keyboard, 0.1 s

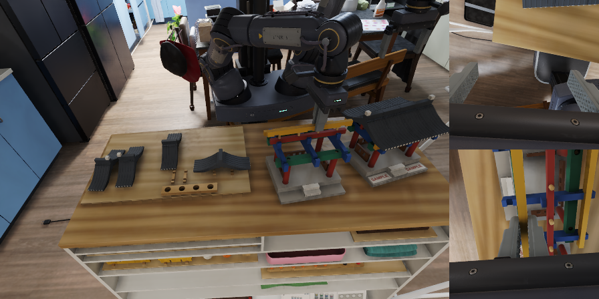R 209 413 519, -1 100 0, -13 0 99, 9. L 538 363 809, 0 100 0, -99 0 -14, 110. Base. Camera 650, -5 68 73, 100 8 0

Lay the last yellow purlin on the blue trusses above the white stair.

R> d5 f16 s5 x9 L> d1
